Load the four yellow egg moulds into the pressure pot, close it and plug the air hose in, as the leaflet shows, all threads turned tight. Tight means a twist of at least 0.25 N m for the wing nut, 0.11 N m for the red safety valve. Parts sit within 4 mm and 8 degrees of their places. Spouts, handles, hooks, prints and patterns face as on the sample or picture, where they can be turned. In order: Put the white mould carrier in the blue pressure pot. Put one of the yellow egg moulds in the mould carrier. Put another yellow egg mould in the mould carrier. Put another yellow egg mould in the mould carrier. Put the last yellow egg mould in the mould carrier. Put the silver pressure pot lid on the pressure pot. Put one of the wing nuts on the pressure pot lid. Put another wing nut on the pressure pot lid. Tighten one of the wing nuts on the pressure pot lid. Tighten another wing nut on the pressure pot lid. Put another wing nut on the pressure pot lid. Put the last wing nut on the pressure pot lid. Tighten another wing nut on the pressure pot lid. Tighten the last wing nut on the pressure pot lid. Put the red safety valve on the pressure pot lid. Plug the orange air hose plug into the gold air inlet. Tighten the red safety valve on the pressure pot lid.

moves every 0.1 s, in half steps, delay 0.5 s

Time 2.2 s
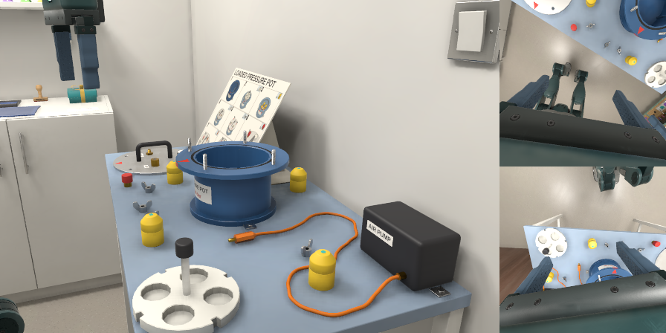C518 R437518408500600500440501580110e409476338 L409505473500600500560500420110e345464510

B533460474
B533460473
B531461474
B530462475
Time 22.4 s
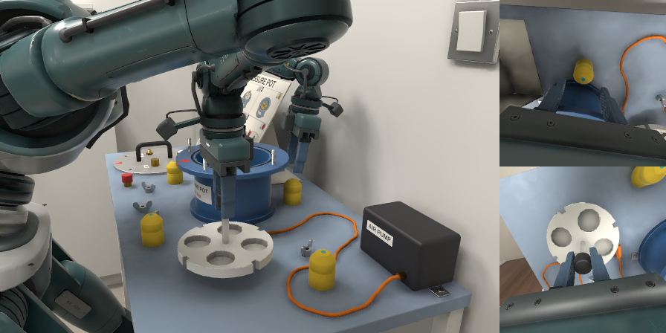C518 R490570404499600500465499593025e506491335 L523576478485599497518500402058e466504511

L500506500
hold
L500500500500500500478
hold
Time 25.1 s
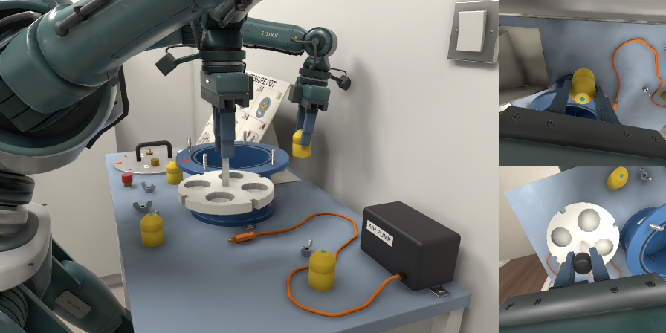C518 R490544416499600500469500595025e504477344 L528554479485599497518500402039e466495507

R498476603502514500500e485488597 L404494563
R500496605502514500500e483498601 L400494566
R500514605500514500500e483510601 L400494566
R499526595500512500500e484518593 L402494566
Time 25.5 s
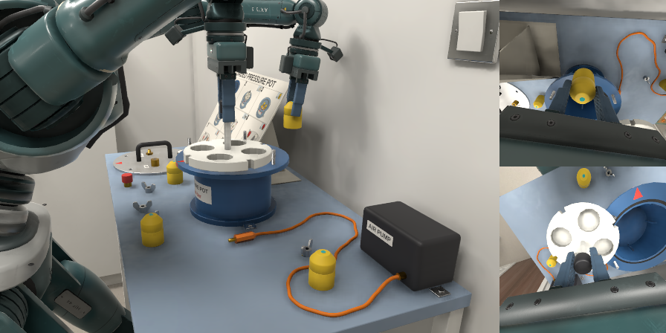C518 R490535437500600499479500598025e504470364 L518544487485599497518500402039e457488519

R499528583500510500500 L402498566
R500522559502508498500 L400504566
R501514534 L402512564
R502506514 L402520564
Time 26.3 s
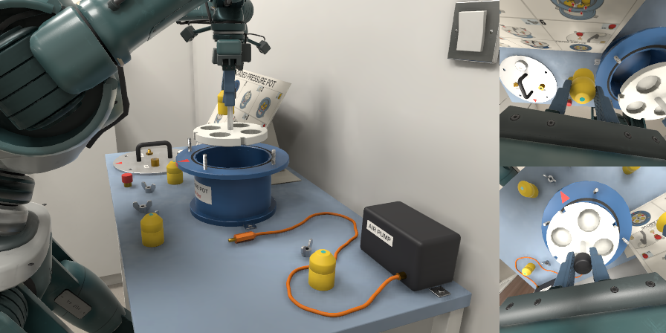C518 R490538471500600500495500600025e498473397 L480543513485599497518500402039e422488544

L463512525
L483504510
L494502503
hold
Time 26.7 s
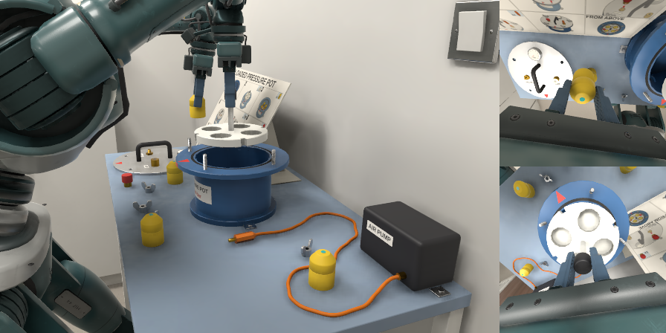C518 R490538472500600500495500600025e498474399 L459549527485599497518500402039e395499550

hold
R500508500
R502522500500502500500
R502536500
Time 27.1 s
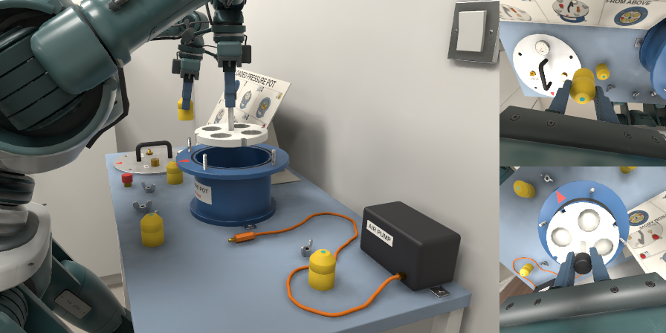C518 R490538472500600500495500600025e498474399 L454550530485599497518500402039e390502550

R502542500502502502500
R500542500
R502540500
R498544500
R498550502
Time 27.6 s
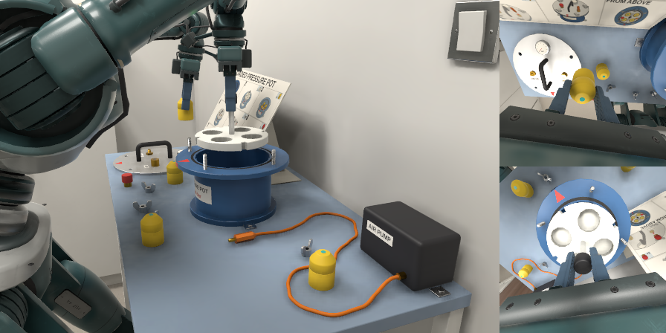C518 R491543472501600500496500600025e499475399 L454550530485599497518500402039e390502550

R498562500e502522514
R500566502
R498570500
R500564500
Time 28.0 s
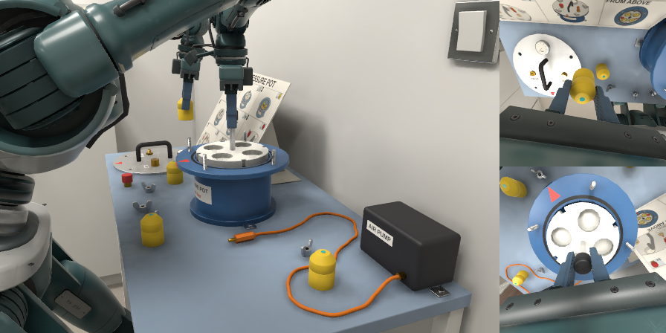C518 R491552472500600501496499600025e501480400 L454550530485599497518500402039e390502550

R500554500
R500540502
R498528502
R498520500
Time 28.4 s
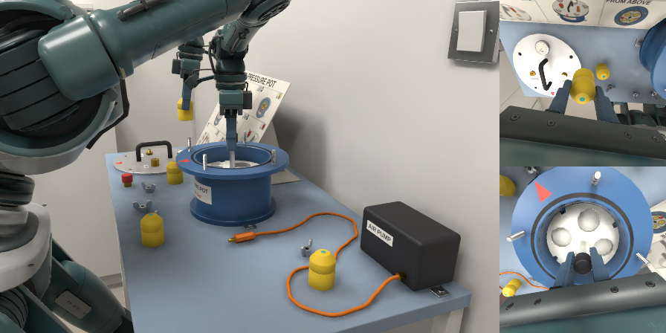C518 R491564472500600501496499600025e501484402 L454550530485599497518500402039e390503550

R500510500
hold
hold
R500500500500500500517
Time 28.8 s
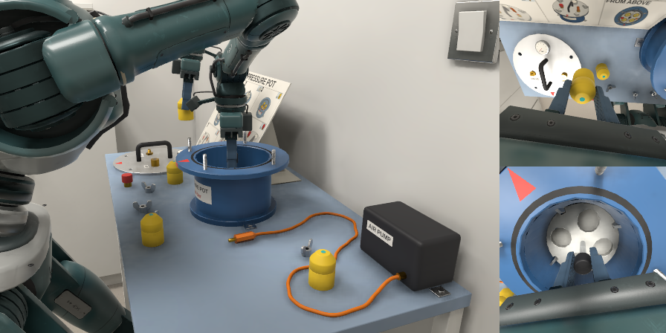C518 R490576473500600501496499600025e503491405 L454550530485599497518500402039e390503550

hold
hold
hold
hold
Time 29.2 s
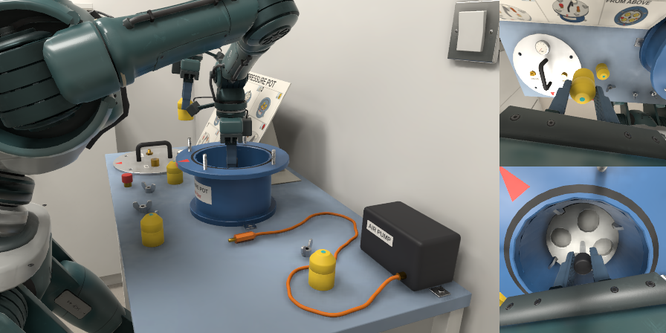C518 R490577472500600501496499600025e503492405 L454550530485599497518500402039e390503550

hold
R500494500 L503498496e504492499
R500482500 L508498485500504500500e510488501
R500458500 L515498464500512500500e524482501
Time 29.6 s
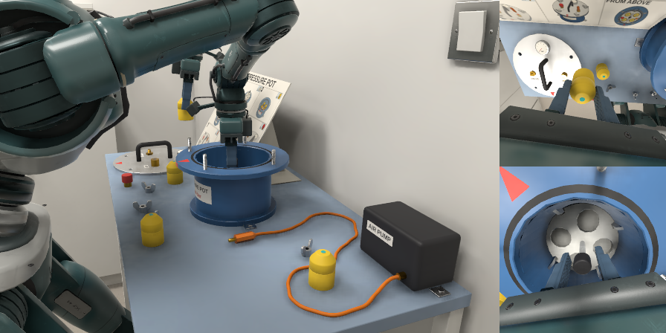C518 R490577473500600501496499600042e503492405 L454550530485599497518500402039e390503550

R502430498 L524496440500520500500e546474498
R507418489 L536494421500526500500e566466495
R513424474 L542492408500530500500e580460491
R526446452500500500516 L543494401500530500500e591460484
R539470428 L545494399500532500500e598458475
R547488411498502500500 L545494399498532500500
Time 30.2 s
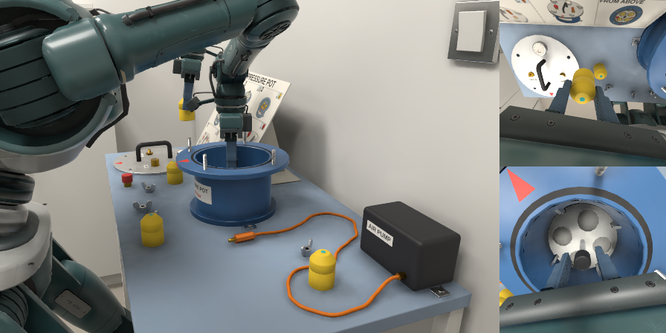C518 R490571473500600501496499600042e502487403 L456550525485599498512500401039e395499550

R551498402e521488404 L545492399498532500500
R553502400e519494401 L542496404498530498500
R553502400e513498397 L539500412500528498500
R555504398500502500500e508504396 L533512427500524498500
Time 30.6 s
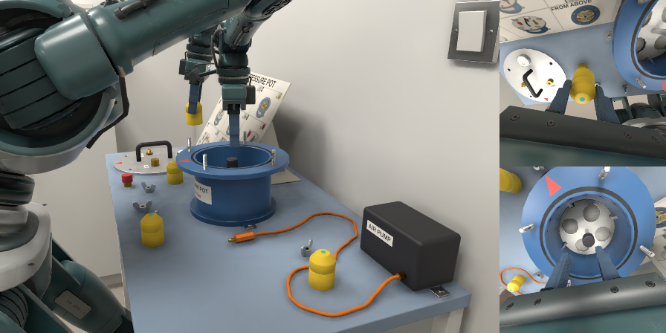C518 R494557466500600501496499600052e505480392 L464549506484599502491501400039e414490547

R555508400e503510399 L521530449500516500500
R553516402e497516404 L514538472498510500500
R550528405498502500500e494522412 L507534489
R550538407e493530418 L502522498
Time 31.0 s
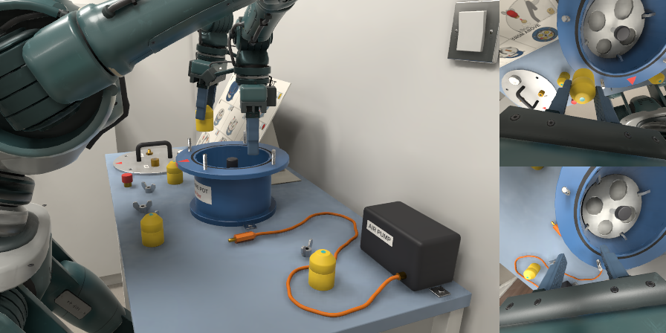C518 R504557445500600501497499600058e509479371 L473548486485599505469500405039e433485537

R549548411e492534426
R545554415e489534433
R542552424500502500500e488534439 L500498500
R534542439e491542451
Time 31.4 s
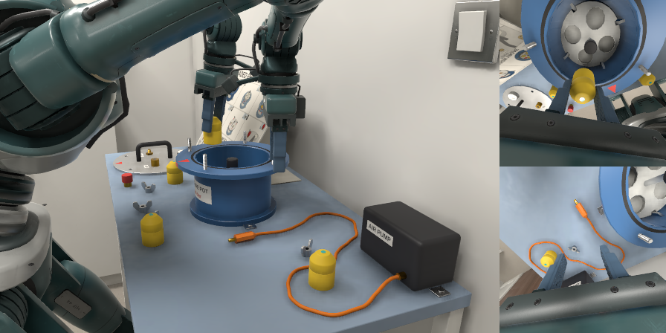C518 R515559424500600501498499600058e508482350 L477554476485599506459500409039e442487533

R525528458e495540466
R515514476
hold
hold
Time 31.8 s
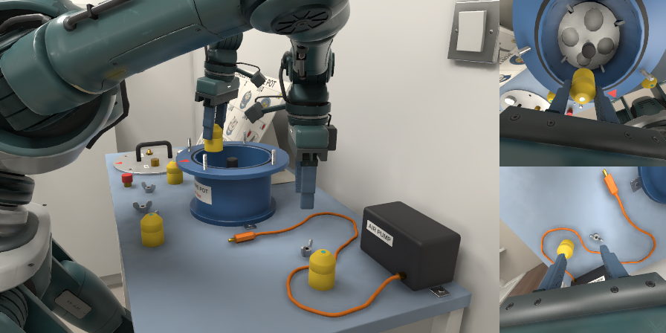C518 R525570405500600500499500600058e506489336 L477556476486599506459500409039e442487533

hold
L500500500
R500502500 L500502500
R500510498 L500514500
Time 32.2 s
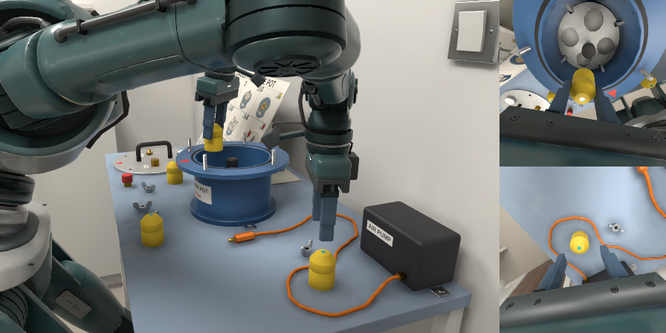C518 R529575396500600500500500600058e505495330 L477556476486599506459500409039e442487533

R499520496 L498530502
R499536494 L498556502502500500500
R501550494 L498578502
R501554496 L498588502e518536498
R500548500 L498584502
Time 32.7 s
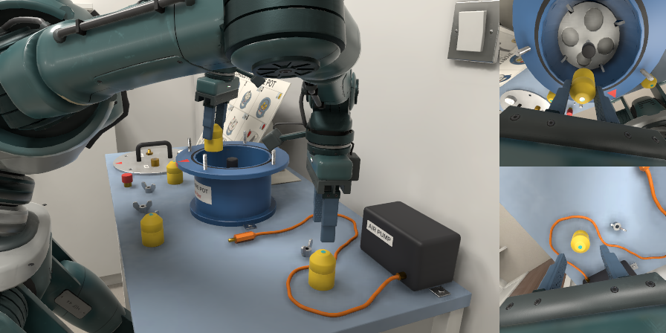C518 R529575396500600500500500600058e505495331 L477556476486599506459500409039e442488533

R500534502e507526505 L498568500
R500524502500500500477e504524499 L500550498
R500512500 L500536500
R500504500 L500528500
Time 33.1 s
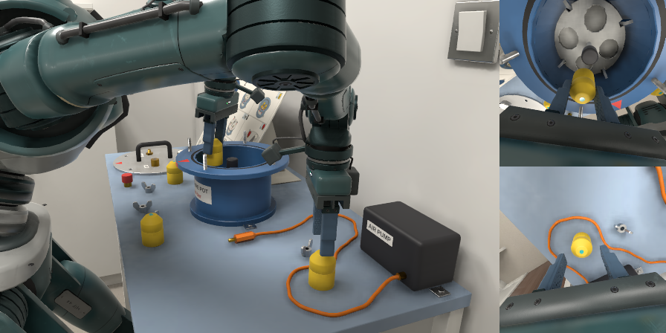C518 R529584395500600500500500600058e506499331 L477569476486599507459501409039e445494533

L500516500
hold
hold
R500500500500500500495 L500500500
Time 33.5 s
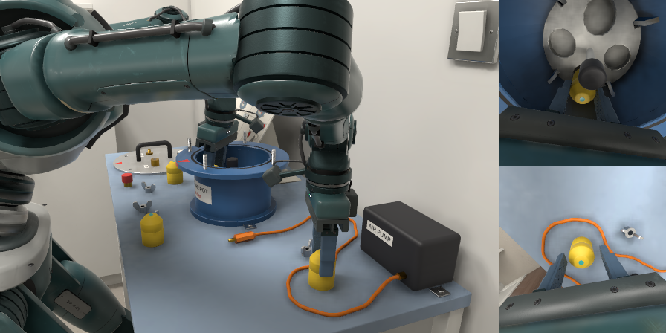C518 R529590395500600500500500600053e507503332 L477582477486599507459501409039e448499532

hold
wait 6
L500500500500500500512
hold
hold
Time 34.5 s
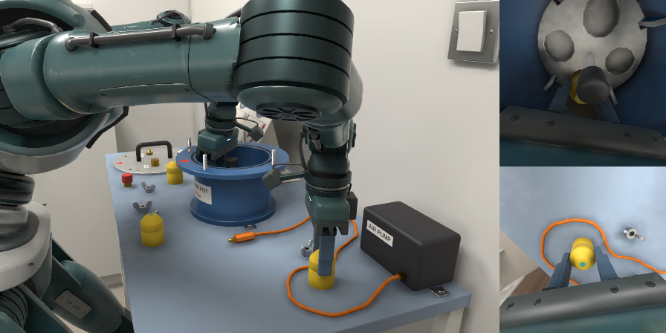C518 R529591395500600500500500600039e507503332 L477585477486599507459501409039e448501532

hold
R500496500 L500498500
R500488500 L500490500
R501474504 L500474500
R502456518500504500500 L500450500
R505440534500508500500 L500428500
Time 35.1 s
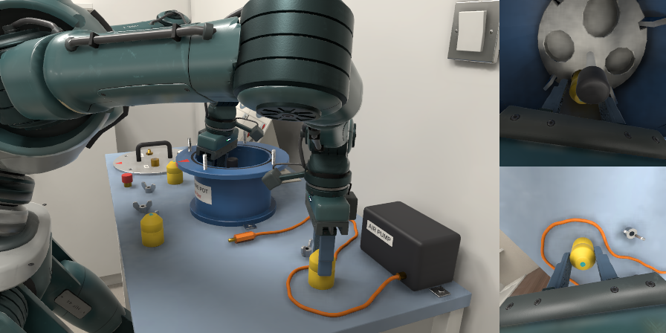C518 R529591395500600500500500600039e507503332 L477585477486599507459501409051e448501532

R508436559500512500500 L500412502
R508438578500516500500 L503410506500498498500
R510438587500518500500 L507422521497494496500e465462513
R510438587500518500500 L511444539497488494507
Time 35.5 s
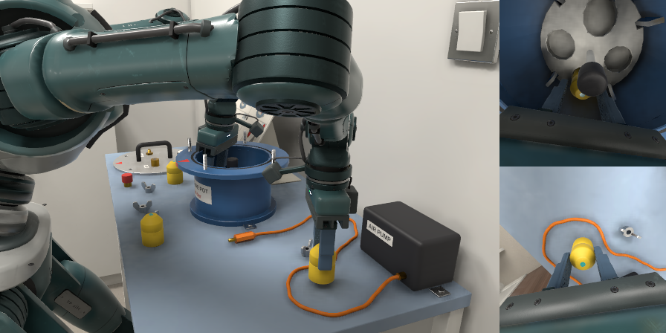C518 R529586397500600500501500600039e507501332 L477580477486599507459501409051e447498532

R510438589500518500500 L516470562497480490500
R510440589500518498500e507468582 L521492578496476486500
R512440589500518498500e501468585 L523506582496476486500
R512438589500520500500 L522508576496478488500
